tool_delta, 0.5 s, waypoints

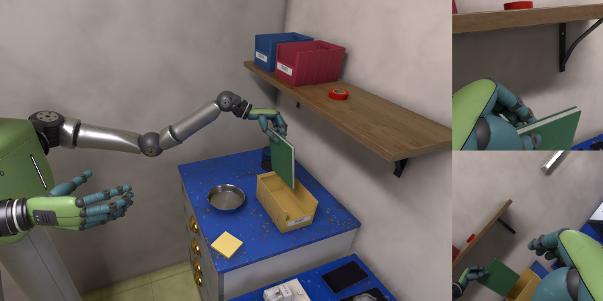R -248 365 442, 49 11 87, 87 -1 -49, 96, tips 15 -12 123, 21 106 124, 4 106 125, -13 107 122, -28 104 102. L 185 468 812, 45 74 -50, -89 36 -26, 5, tips 16 -36 124, 20 -57 126, 3 -55 125, -12 -52 122, -28 -52 110. Camera 800, 0 54 84, 100 -1 0

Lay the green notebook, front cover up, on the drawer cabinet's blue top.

R500500500 L355561388512501512495t499462481i499527487m501509495r501505497l500499500
